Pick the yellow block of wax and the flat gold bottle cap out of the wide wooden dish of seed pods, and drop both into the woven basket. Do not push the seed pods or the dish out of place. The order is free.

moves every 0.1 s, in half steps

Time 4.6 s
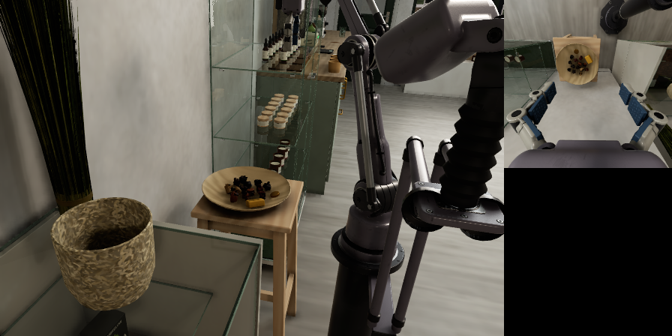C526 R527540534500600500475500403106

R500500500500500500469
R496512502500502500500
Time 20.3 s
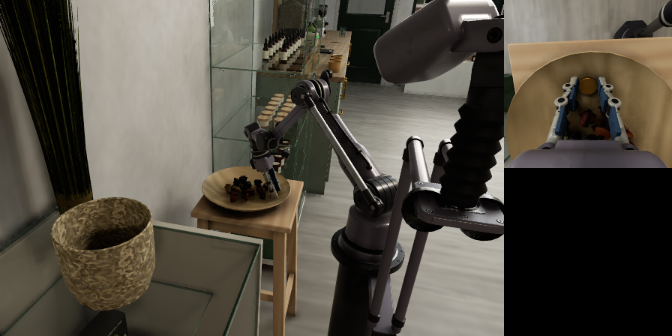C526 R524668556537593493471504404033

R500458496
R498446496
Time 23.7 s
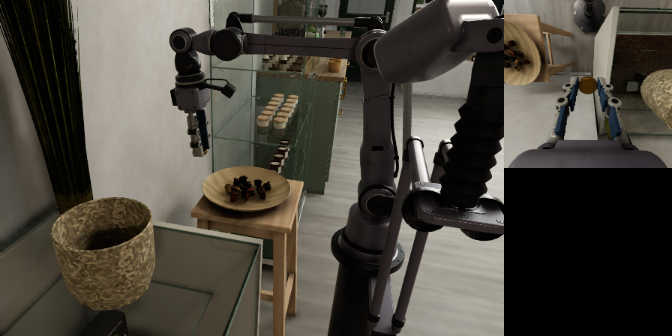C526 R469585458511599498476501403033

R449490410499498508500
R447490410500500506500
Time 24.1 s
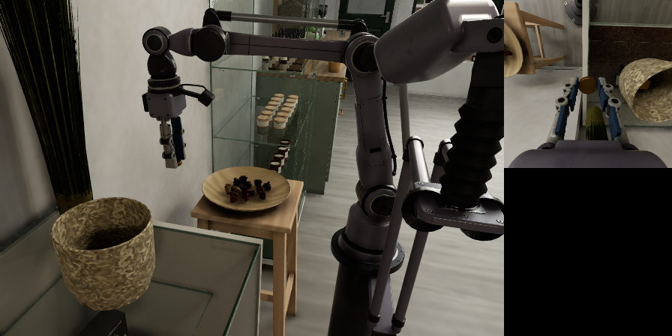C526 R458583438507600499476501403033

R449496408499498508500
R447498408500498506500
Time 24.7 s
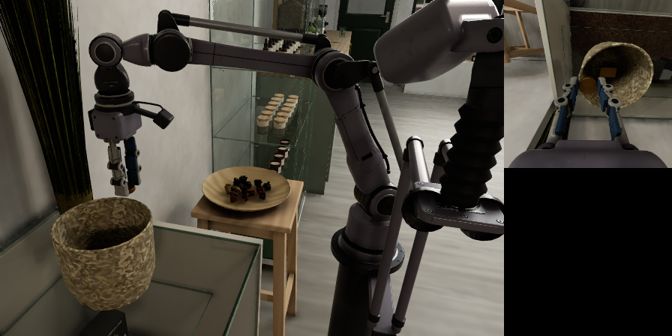C526 R441583408502600500478500402033

R461506433
R470506446500500502500
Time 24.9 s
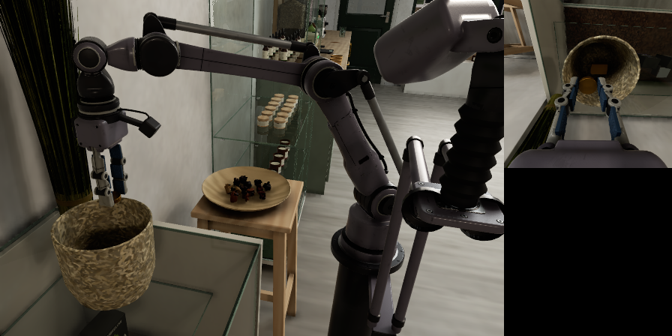C526 R437584401501600500478500402033

R477504460
R484502473
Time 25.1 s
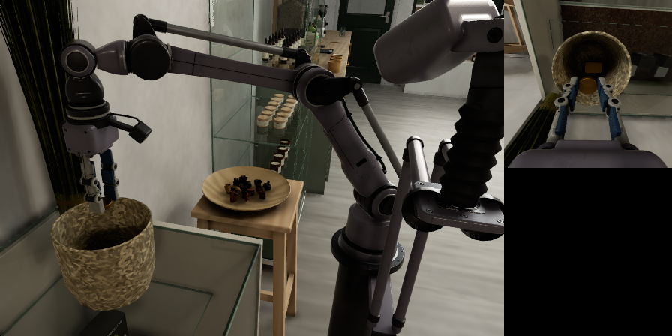C526 R435584397500600500478500402033

R493502487
hold
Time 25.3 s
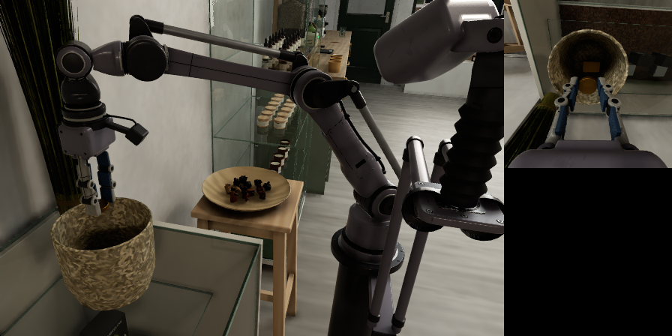C526 R434584396500600500478500402033

R500500500
hold
R500504500
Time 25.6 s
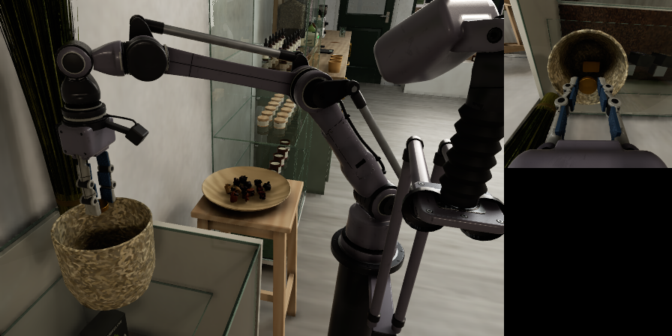C526 R434584396500600500478500402033

R500522500
R498542498
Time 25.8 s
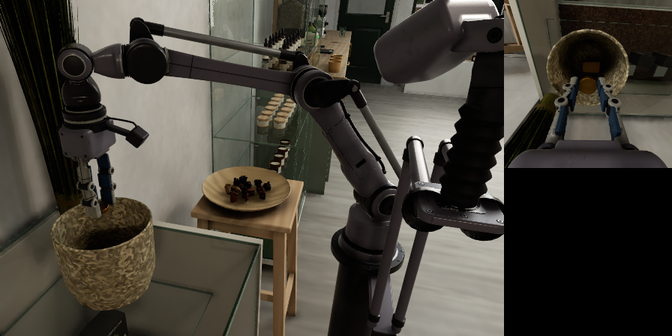C526 R434586396500600500478500402033

R498560498
R500572498
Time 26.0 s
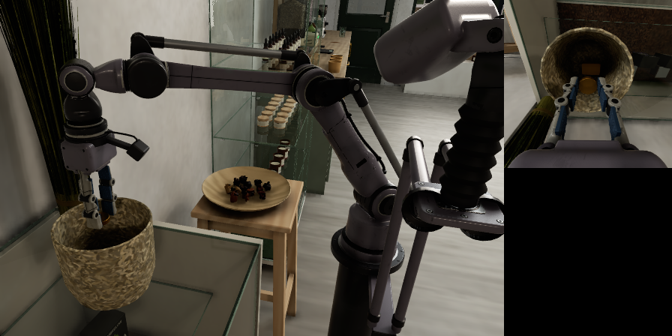C526 R434593396500600500478500402033

R500576500500498500500
R500572500
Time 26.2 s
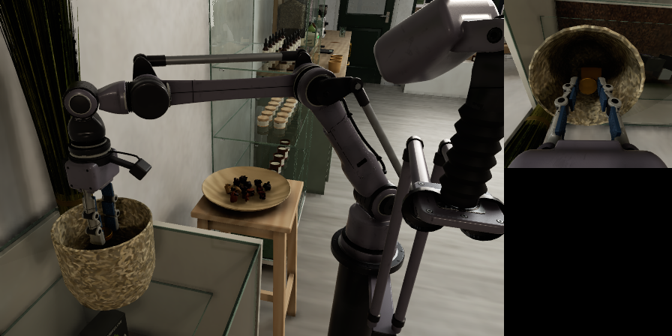C526 R434601396500600500479500402033

R498562500
R498550500
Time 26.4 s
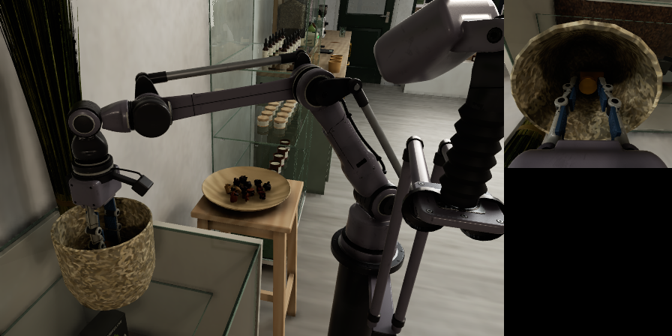C526 R434608396500600500479500402033

R500538500
R500526500500500500515
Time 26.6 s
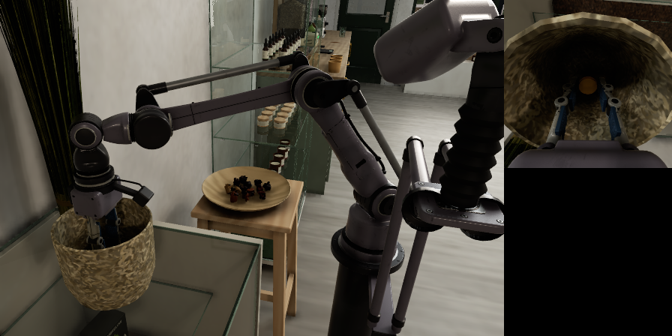C526 R434613396500600500479500402033

R500512500
R500504500
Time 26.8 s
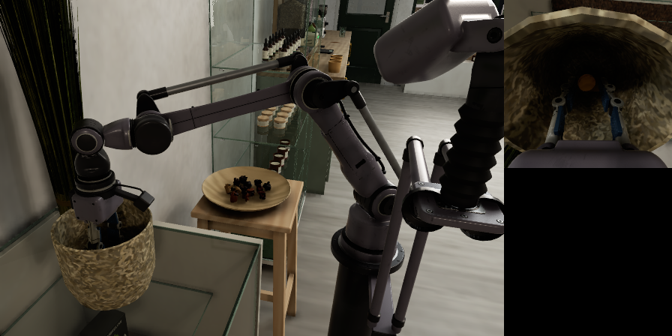C526 R434614396500600500479500402048

hold
hold
hold
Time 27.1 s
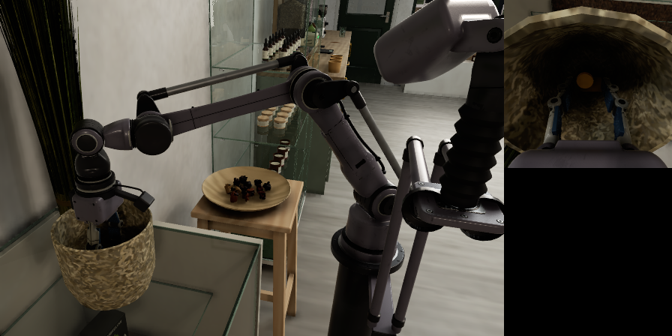C526 R434615396500600500479500402049

R500478500
R500454500
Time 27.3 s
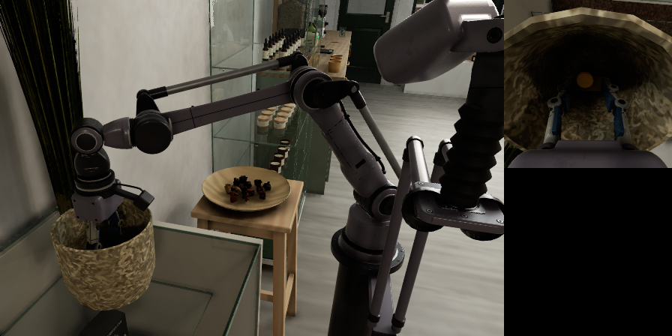C526 R434613396500600500479500402049

R500436500
R500422500
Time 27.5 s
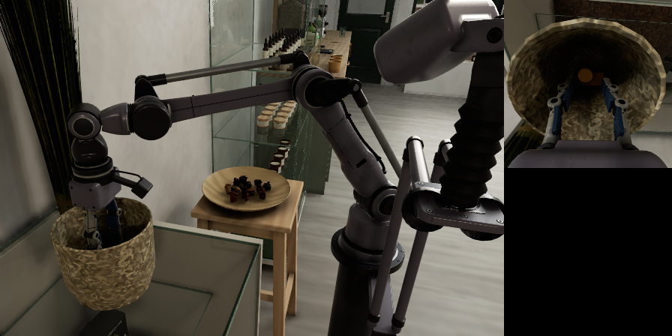C526 R434606396500600500479500402049

R504414500
R506412500500500500540
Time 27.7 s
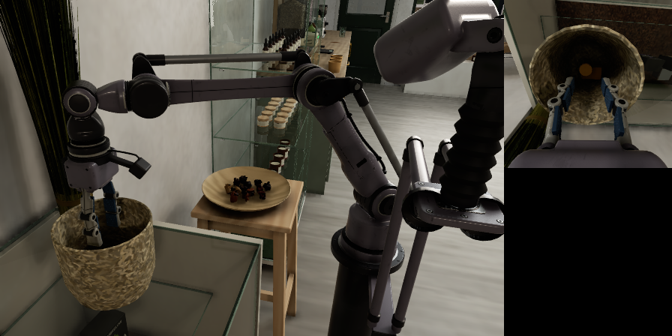C526 R434596396500600500479500402049

R512418503500500502540
R518430505500500502540
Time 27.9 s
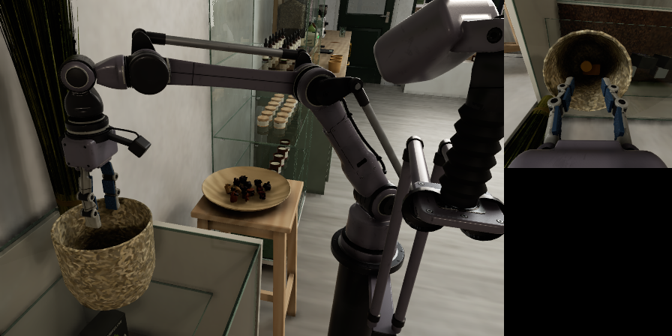C526 R435587396500600500479500402049

R520444506500500500540
R520456506500500500540
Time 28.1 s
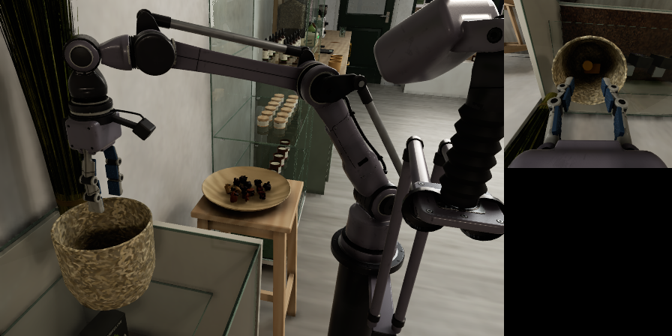C526 R437581397500600500479500402053

R518468505500500500540
R512478503500500500534
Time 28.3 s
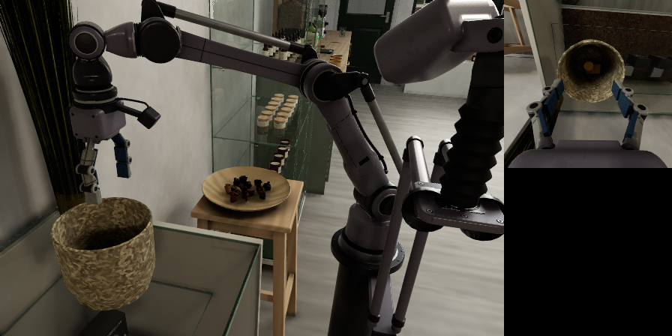C526 R439577397500600500479500402093

R506490502
hold
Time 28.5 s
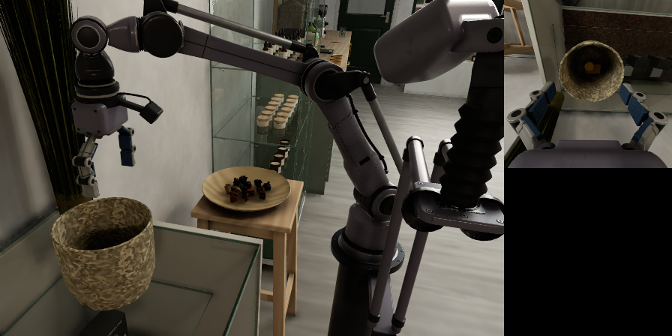C526 R440575398500600500479500402106

hold
hold
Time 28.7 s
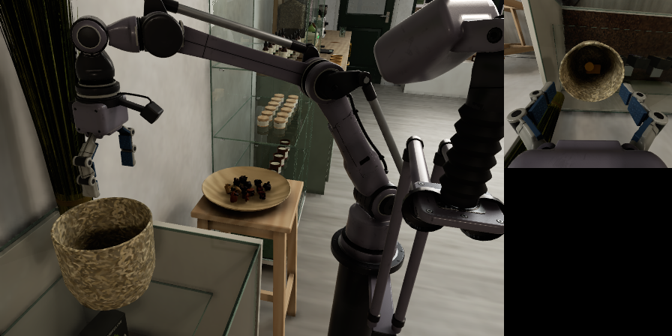C526 R440575398500600500479500402106

hold
hold
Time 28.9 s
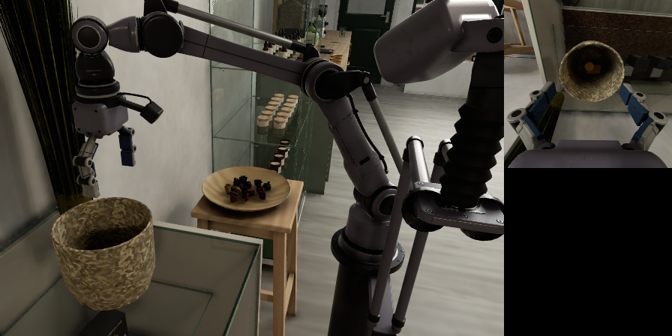C526 R440575398500600500479500402106

hold
hold
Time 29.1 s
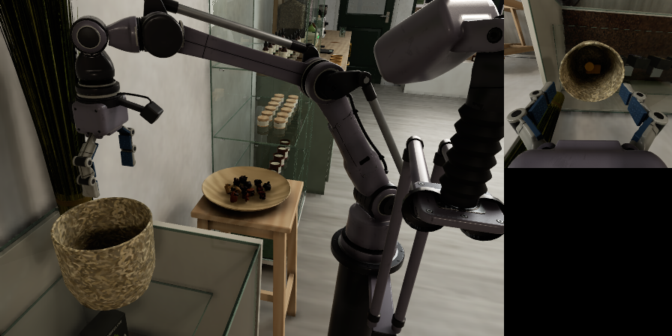C526 R440575398500600500479500402106

hold
hold
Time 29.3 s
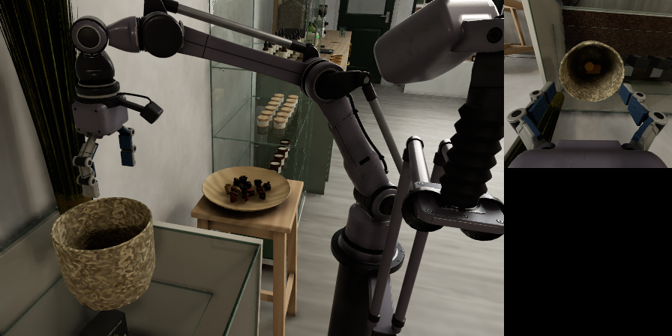C526 R440575398500600500479500402106

done
